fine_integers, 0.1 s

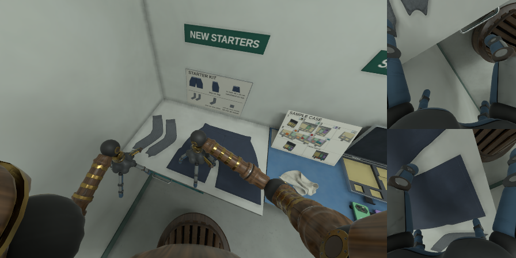R 496 18 891, 0 0 -100, 0 100 0, 195, tips 0 -110 179, 146 0 158, 0 109 179, -146 0 158. L 408 423 885, 0 0 -100, 0 -100 0, 195, tips 0 110 179, 146 0 158, 0 -110 179, -146 0 158. Base. Head 5 52. Camera 109 9 1743, 61 5 -79, 9 -100 0
49556,1776,89107,-6,-31382,37,19540,0,-10966,17890,14584,1,15751,5,10937,17900,-14585,2,15751,40815,42320,88520,31386,0,-24,19540,0,10965,17891,14596,1,15750,0,-10979,17881,-14593,0,15753,0,0,0,863,9067

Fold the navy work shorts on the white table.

49528,1808,89122,-5,-31401,12,19540,0,-10955,17894,14586,2,15743,5,10935,17901,-14585,2,15743,40793,42337,88524,31404,1,-15,19540,0,10974,17884,14614,1,15772,0,-10979,17881,-14614,0,15772,-204,-3891,1169,869,9060
